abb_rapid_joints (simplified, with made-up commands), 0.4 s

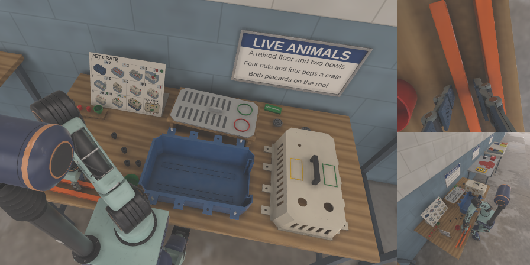R joints -55 37 4 128 12 8 137, 218 356 28, 0 15 -99, -100 1 0, 36. Torso joints 314. Base. Camera -221 -220 1192, 58 6 -81, 17 -98 5
MoveAbsJ [-55.4,37.3,4.3,128.1,11.9,7.7,137.5], v10, fine, tool0;
g_MoveTo 36.0;
Set_torso [313.6];
Set_base [0.0,0.0,0.0];

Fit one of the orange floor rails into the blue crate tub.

MoveAbsJ [-55.5,37.2,4.3,128.1,11.9,7.6,137.5], v10, fine, tool0;
g_MoveTo 8.9;
